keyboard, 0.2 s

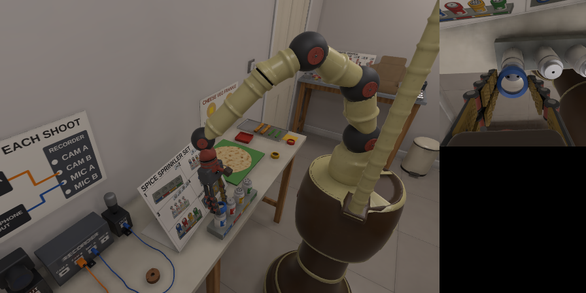R 6 691 650, 21 97 -15, 56 1 83, 49. Base. Camera 1695, 1 55 84, 100 -1 0

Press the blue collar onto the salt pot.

> a1 f1 x9
